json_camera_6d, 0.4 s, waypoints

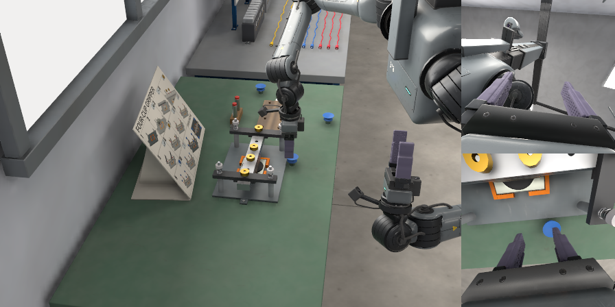R 192 -14 1977, 4 83 56, 11 -56 82, 54. L 364 -25 1277, 4 -96 -28, -14 27 -95, 94. Base. Camera 1191, -4 -83 -56
{"right": {"position": [0.192, -0.014, 1.977], "rotation": [-0.993, -0.027, 0.119, 0.113, -0.561, 0.820], "gripper": 0.054}, "left": {"position": [0.364, -0.025, 1.277], "rotation": [-0.989, -0.077, 0.126, -0.143, 0.269, -0.952], "gripper": 0.094}, "base": [0.000, 0.000, 0.000]}

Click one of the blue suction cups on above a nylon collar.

{"right": {"position": [0.206, -0.007, 2.016], "rotation": [-0.980, -0.080, 0.182, 0.195, -0.560, 0.805], "gripper": 0.054}, "left": {"position": [0.364, -0.025, 1.277], "rotation": [-0.989, -0.077, 0.126, -0.142, 0.270, -0.952], "gripper": 0.094}, "base": [0.000, 0.000, 0.000]}
